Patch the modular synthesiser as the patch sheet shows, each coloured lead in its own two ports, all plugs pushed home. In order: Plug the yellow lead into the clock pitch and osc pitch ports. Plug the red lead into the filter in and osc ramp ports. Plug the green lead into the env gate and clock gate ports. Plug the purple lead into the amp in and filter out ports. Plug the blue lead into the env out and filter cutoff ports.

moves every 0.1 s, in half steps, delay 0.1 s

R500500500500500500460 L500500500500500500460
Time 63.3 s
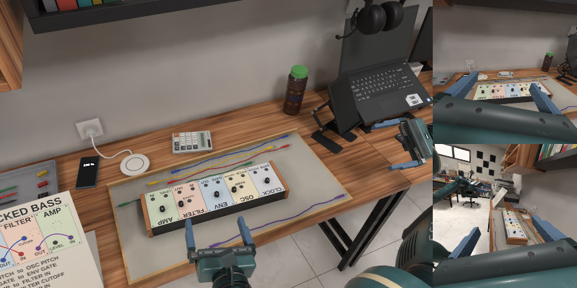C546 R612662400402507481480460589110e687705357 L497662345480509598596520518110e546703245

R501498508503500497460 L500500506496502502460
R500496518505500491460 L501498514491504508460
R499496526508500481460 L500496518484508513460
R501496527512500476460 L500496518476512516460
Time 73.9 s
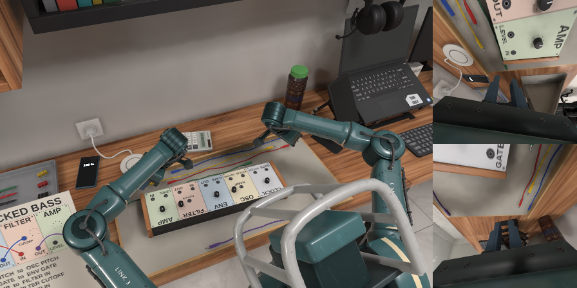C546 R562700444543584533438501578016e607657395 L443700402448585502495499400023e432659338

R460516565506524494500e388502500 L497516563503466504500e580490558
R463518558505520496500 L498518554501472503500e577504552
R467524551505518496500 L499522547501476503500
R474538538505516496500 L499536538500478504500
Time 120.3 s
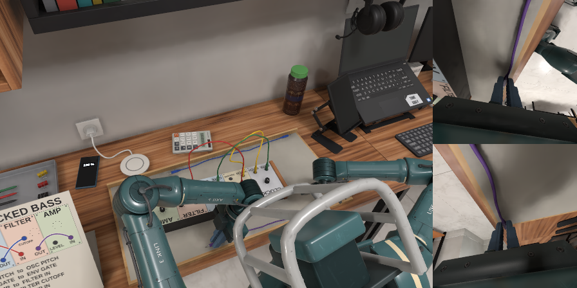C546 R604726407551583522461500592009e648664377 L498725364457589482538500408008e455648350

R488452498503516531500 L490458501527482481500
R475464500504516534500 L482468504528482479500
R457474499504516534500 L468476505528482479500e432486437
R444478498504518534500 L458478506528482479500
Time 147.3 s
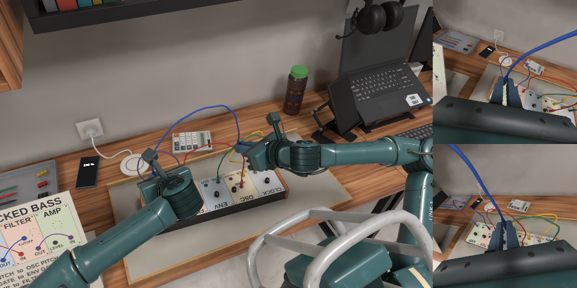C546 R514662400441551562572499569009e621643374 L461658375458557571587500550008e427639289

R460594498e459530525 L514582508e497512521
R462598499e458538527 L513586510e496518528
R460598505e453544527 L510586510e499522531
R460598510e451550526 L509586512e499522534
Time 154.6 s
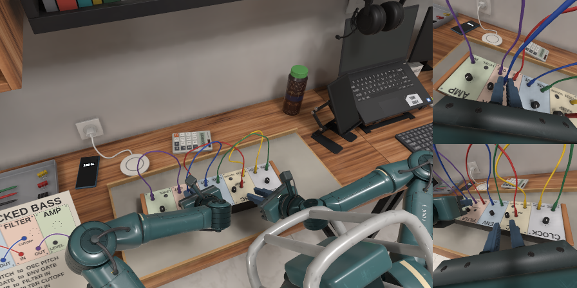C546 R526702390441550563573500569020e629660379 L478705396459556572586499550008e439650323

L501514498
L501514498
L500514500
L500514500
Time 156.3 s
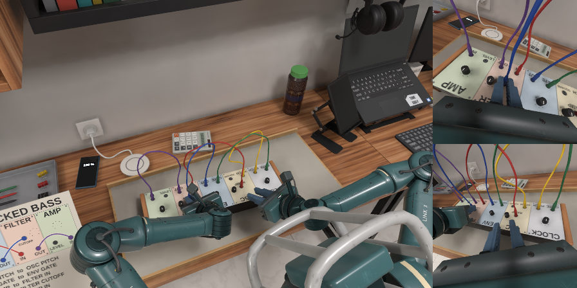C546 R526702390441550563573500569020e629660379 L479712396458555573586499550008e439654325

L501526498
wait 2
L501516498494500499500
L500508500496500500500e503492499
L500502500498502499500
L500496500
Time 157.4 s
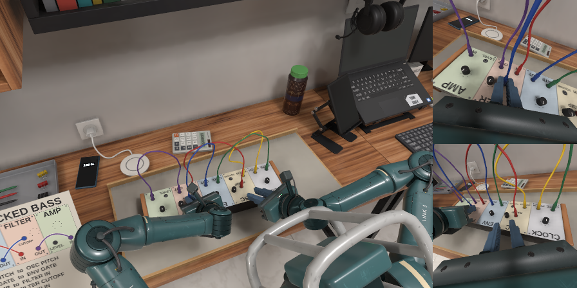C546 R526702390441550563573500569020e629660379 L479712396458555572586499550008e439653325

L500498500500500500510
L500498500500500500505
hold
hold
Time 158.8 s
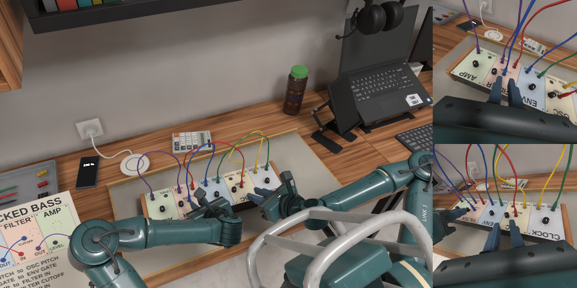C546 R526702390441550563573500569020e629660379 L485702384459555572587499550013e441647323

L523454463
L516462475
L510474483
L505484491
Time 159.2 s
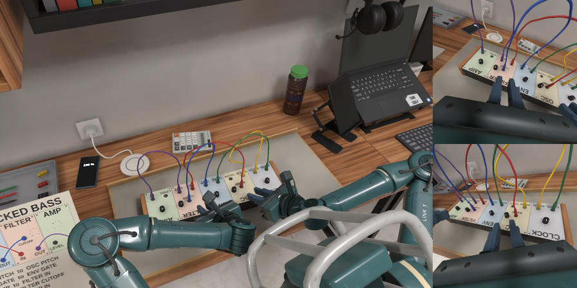C546 R526702390441550563573500569020e629660379 L490693376459555572587499550016e443641320

hold
L500498500
hold
hold
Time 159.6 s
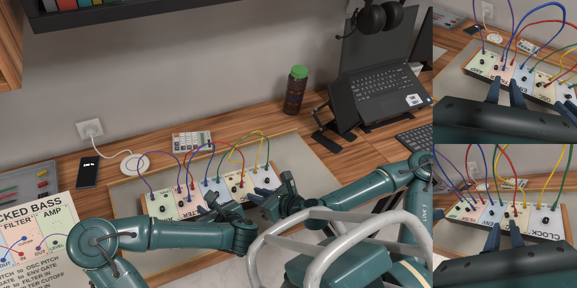C546 R526702390441550563573500569020e629660379 L491691375459555572587499550019e443640320

hold
hold
hold
hold
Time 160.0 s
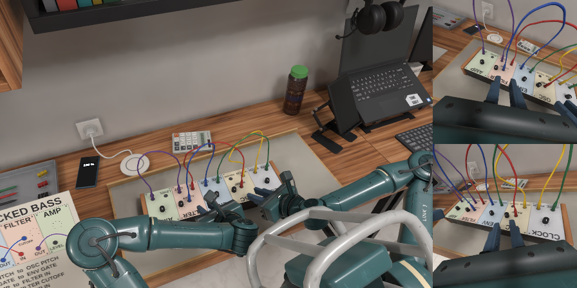C546 R526702390441550563573500569020e629660379 L491691374459555572587499550019e443640320

hold
hold
hold
hold
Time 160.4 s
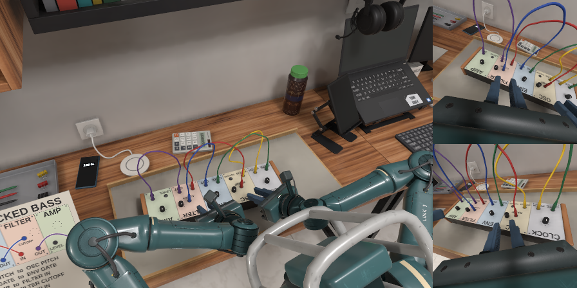C546 R526702390441550563573500569020e629660379 L491691374459555572587499550019e443640320

done
